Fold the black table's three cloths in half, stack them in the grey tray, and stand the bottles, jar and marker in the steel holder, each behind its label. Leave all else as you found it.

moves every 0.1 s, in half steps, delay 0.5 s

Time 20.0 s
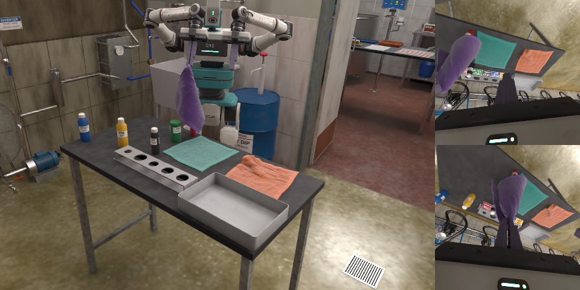C527 R469605662488586451597500477004e414562734 L519605650488587451597500476000e588570721

R500476500497500500500
R500456500493500502500
R500440500492500503500
R501430501490500502500
R501428501490500502500
R499428499490500502500
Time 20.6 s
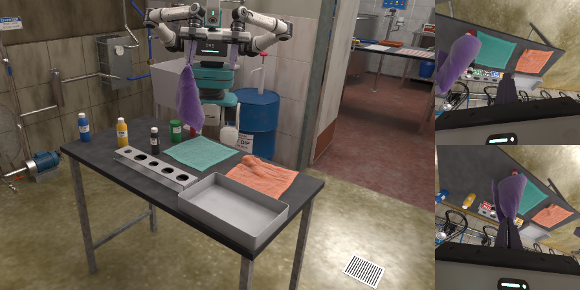C527 R469604662488586451597500477004e414562734 L519605650488587451597500476000e588570721

R499434499492500503500
R500452500493500502500
R503470500496500502500
R500486500
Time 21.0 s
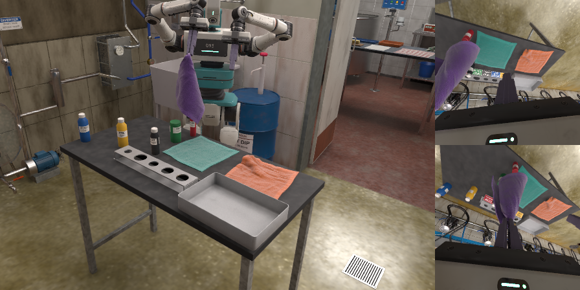C527 R469590663487583445597500477004e416557737 L519605650488587451597500476000e588570721

R500496500497500500500
hold
R499500499500500500500
hold
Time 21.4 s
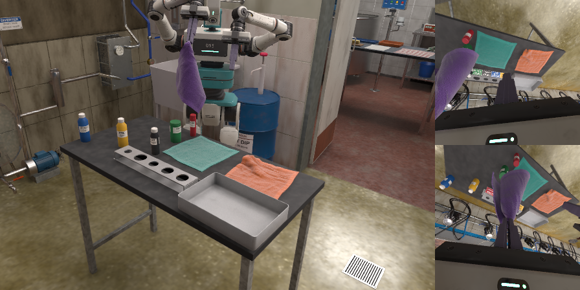C527 R469578663486580441597500477004e419553740 L519605650488587451597500476000e588570721

hold
hold
hold
hold
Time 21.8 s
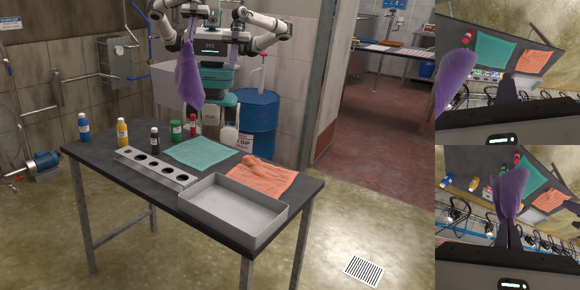C527 R469577663486579440597500477004e420552740 L519605650488587451597500476000e588570721

B500500495
B500500482
B500500466
R496500502 L494500500 B500500452
R496500502 B500500442
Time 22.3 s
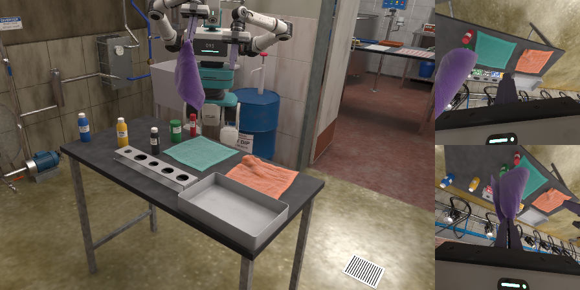C527 R469577662486579440597500477004e420552740 L519605650488587451597500476000e588570721

L497500500 B500500435
R499498501 B500500433
R499498501500502500500 B500500437
R500500500 B500500445
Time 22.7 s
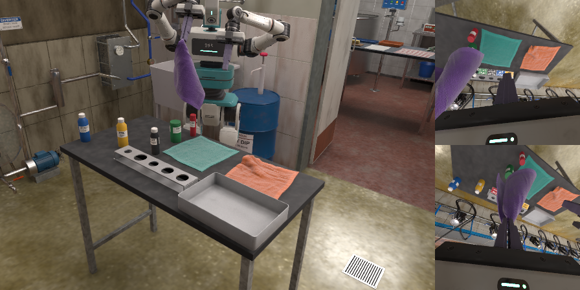C527 R459577665481579441595500470004e417552744 L508605649484587452595500469000e583570716

B500500456
B500500471
B500500488
R504500498 L504500498
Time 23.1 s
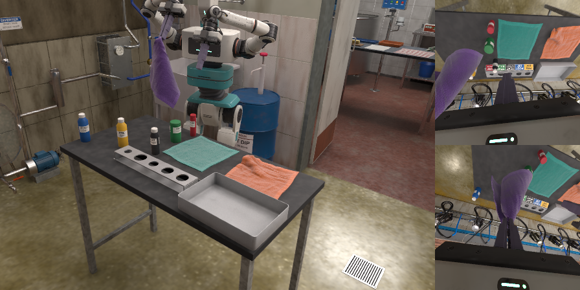C527 R432577675471579446588500452004e407552761 L477605650476587456587500451000e565570700

hold
hold
R497498500500500500500
hold
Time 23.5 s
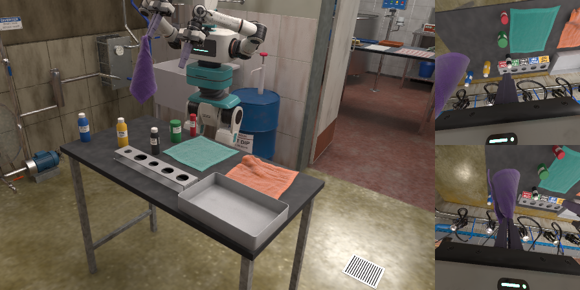C527 R418577683464579450581500442004e402552773 L460605653471587459581500442000e550570692

hold
R503500500
hold
hold
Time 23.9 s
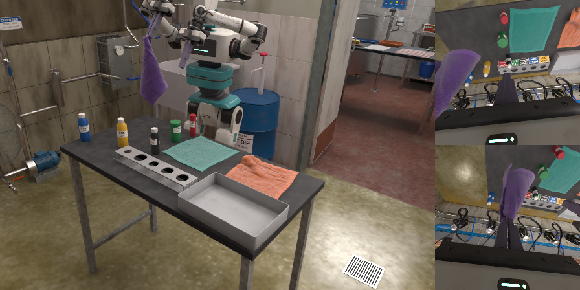C527 R418577683464579450581500442004e403552773 L460605653471587459581500441000e550570692

hold
hold
hold
hold
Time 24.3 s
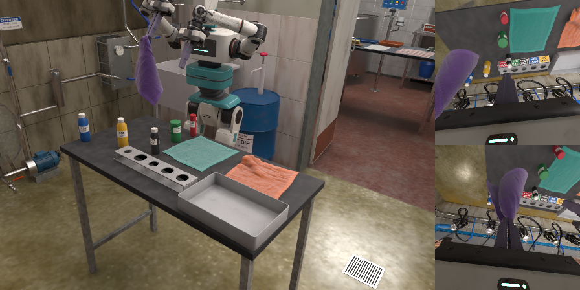C527 R418577683464579450581500442004e403552773 L460605653471587459581500441000e550570692

hold
hold
hold
hold
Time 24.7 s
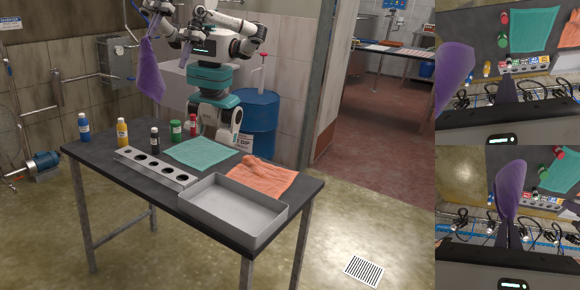C527 R418577683464579450581500442004e403552773 L460605653471587460581500441000e550570692

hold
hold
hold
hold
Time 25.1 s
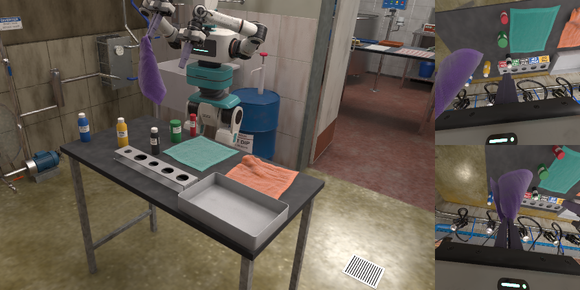C527 R418577683464579450581500442004e403552773 L460605653471587460581500441000e550570692

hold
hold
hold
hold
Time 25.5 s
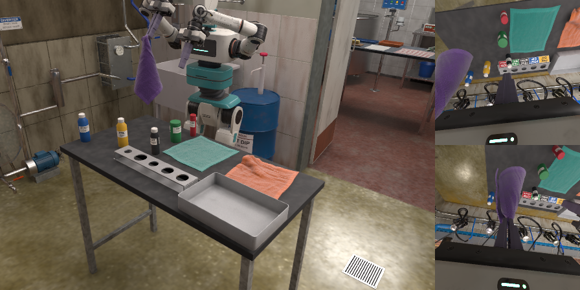C527 R418577683464579450581500442004e403552773 L460605653471587460581500441000e550570692

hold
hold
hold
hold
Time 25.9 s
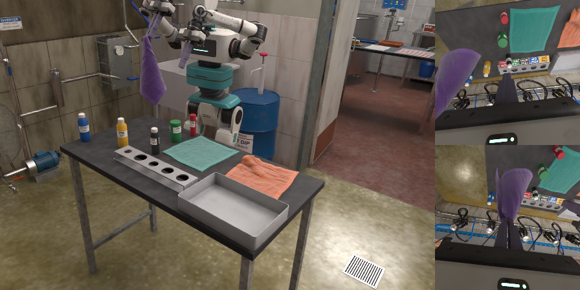C527 R418577683464579450581500442004e403552773 L460605653471587459581500441000e550570692

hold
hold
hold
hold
